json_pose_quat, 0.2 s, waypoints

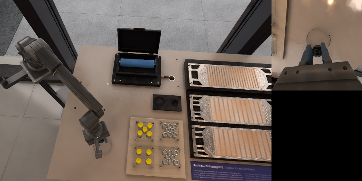R 607 2 966, 23 -6 -97, -25 -97 0, 26. Camera 814 15 1787, -32 30 -90, 66 75 1
{"arm": {"position": [0.607, 0.002, 0.966], "rotation": [0.015, 0.985, -0.126, 0.120], "gripper": 0.026}}

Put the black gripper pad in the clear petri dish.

{"arm": {"position": [0.623, -0.007, 0.965], "rotation": [0.015, 0.984, -0.132, 0.123], "gripper": 0.021}}
